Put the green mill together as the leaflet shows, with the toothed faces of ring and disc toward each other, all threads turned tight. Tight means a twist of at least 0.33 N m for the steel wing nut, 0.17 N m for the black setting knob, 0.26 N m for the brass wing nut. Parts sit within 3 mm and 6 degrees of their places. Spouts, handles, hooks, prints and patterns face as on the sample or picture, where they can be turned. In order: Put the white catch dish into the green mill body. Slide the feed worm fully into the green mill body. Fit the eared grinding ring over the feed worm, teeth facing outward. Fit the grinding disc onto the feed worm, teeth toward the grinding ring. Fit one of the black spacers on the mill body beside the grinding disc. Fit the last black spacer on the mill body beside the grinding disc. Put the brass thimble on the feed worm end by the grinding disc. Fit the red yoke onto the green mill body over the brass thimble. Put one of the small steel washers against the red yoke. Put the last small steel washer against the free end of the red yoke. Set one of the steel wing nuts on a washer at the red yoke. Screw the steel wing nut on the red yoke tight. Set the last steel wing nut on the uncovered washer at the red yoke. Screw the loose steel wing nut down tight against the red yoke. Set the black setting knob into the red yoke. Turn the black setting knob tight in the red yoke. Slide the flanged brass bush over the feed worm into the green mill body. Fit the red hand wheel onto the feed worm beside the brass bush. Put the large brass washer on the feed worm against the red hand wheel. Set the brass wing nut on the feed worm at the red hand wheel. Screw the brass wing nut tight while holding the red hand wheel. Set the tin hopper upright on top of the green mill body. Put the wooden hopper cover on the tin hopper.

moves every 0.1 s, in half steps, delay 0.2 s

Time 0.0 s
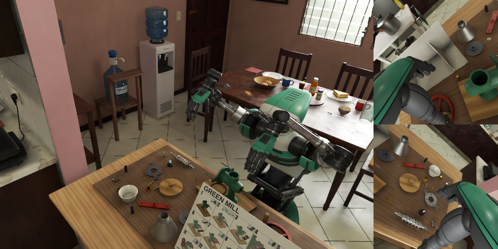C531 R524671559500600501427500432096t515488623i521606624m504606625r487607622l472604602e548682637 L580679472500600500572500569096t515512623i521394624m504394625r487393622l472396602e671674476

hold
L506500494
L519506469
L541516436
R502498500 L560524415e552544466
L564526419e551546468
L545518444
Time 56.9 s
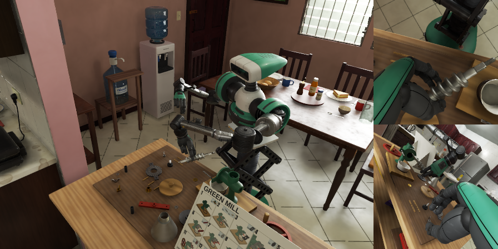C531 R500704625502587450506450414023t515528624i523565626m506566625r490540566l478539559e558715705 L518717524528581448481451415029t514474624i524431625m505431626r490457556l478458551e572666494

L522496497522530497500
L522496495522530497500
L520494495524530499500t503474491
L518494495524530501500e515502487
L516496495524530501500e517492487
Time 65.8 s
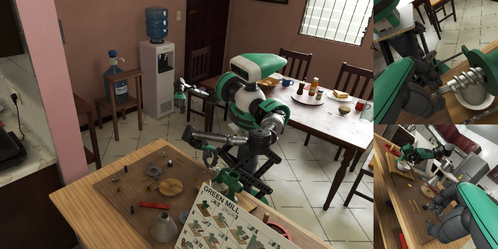C531 R500704626502587450506450414023t515528624i523565626m506566625r490540566l478539559e558715705 L539720514514596475419497441016t515469624i524438625m506437625r490459566l479461559e585661486

Lt500496500i500505500m500505500
Lt500495500i500506500m500505500
Lt500501500i500501500m500505500
Lt500501500m500505500
Lt500497500i499504499m500501500
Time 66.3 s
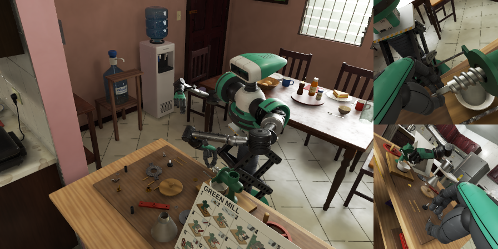C531 R500704626502587450506450414023t515528624i523565626m506566625r490540566l478539559e558715705 L539720514514596475419497441009t515468625i524442626m506444626r490459566l479461559e585661486

Lt501491498i499506499m500501499l500500499
Lt501487496i499507498m500502498r500500497l500500498
Lt501485495i499508497m499504497l501500497
Lt501487496r500500497
Lr500500497l501499497
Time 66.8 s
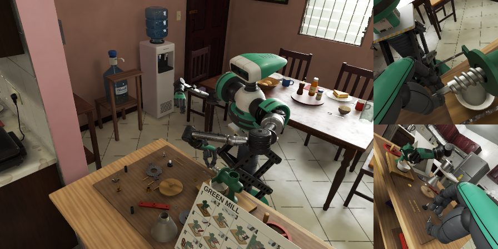C531 R500704626502587450506450414023t515528624i523565626m506566625r490540566l478539559e558715705 L539720514514596475419497441006t515465624i525443626m506444625r490460563l479461557e585661486

hold
Lr500500497l500500498
Lr500499497l500500498
hold
Lr500499497l500499498
L500500498
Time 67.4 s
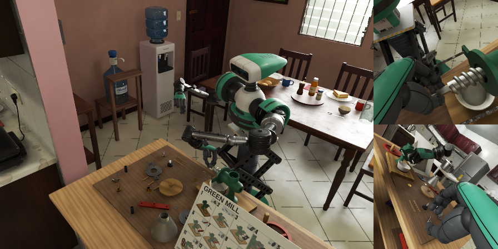C531 R500704626502587450506450414023t515528624i523565626m506566625r490540566l478539559e558715705 L539720514514596475419497441006t515465624i525443626m506445625r490459559l479460553e585661486

hold
Li497509497m500504499r500499499l500499499
hold
hold
L504498492
L507492486e512488495
